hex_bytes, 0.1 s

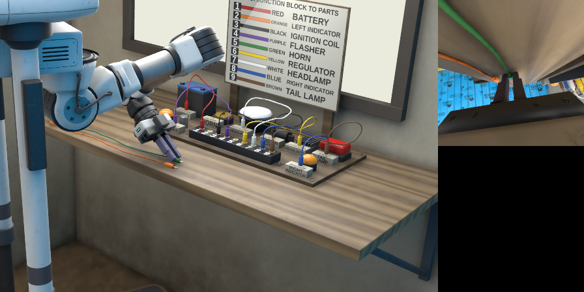R -87 709 1755, 60 64 -48, 62 0 79, 10. Base. Camera 727, 2 36 93, 100 -5 0

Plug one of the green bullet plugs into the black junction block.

7868117A5864891860FF2800800800
